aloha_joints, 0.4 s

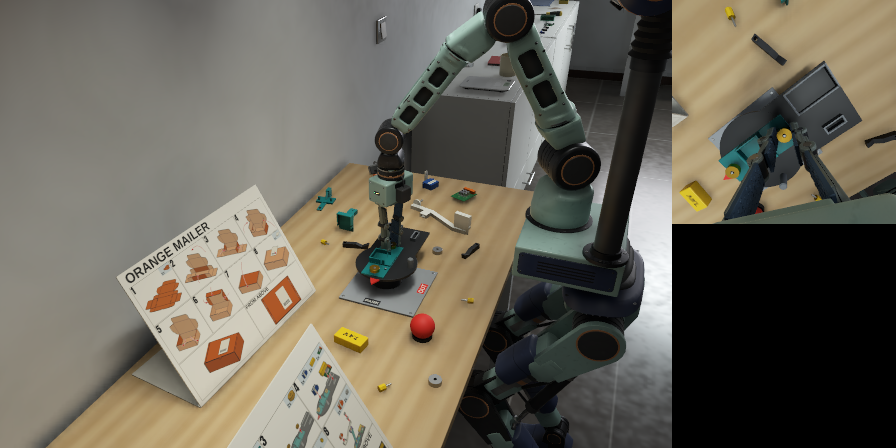R joints -28 22 -12 123 8 35 34, 405 122 87, 0 0 -100, -38 -92 0, 23. Torso joints 288. Base. Camera -34 1289 865, 39 -77 -50, -90 -43 -4
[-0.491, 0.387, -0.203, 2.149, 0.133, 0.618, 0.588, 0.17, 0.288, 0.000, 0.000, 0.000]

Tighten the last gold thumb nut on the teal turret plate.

[-0.682, 0.409, -0.418, 2.150, 0.274, 0.636, 1.397, 0.00, 0.288, 0.000, 0.000, 0.000]
